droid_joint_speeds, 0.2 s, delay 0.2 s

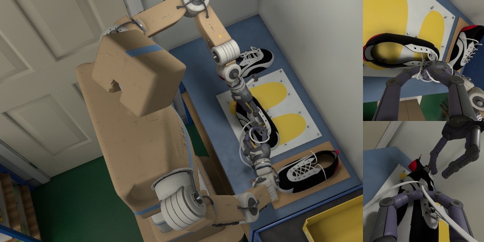R joints 31 7 -73 33 -12 54 69, 382 30 69, 23 97 -5, 73 -14 67, 0, tips 0 -8 131, 0 5 131. L joints 86 19 -120 101 -35 -17 -85, 391 64 124, 21 -38 -90, 29 -85 43, 15, tips 0 16 146, 0 -15 147. Torso joints 621. Base. Camera 51 -580 1660, 5 43 -90, 92 -37 -12

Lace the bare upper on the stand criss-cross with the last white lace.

[0.00, 0.00, 0.00, 0.00, 0.00, 0.00, 0.00, 1.00, 0.000, 0.000, 0.000, 0.000, 0.000, 0.000, -0.01, -0.13, -0.08, -0.65, -0.09, 0.81, -0.44, 0.88, 0.000, 0.000, 0.000, 0.000, 0.000, 0.000, 0.000, 0.000, 0.000, 0.00]
